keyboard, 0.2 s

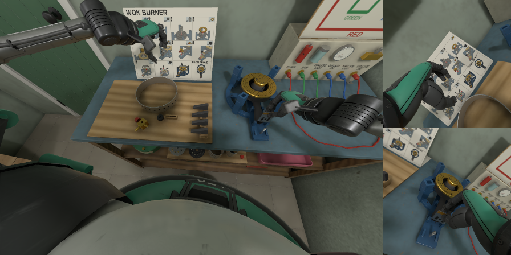R 277 391 262, -12 98 12, 12 -11 99, 0, tips 15 40 124, 24 52 126, 6 53 125, -10 43 56, -22 42 50. L -132 290 479, 4 94 34, -47 32 -82, 50, tips 15 -15 124, 24 -79 125, 6 -79 125, -10 -40 66, -21 -39 59. Base. Head 14 57. Camera 512, -2 88 47, 100 2 0

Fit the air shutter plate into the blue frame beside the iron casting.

R> a1 f3 q1
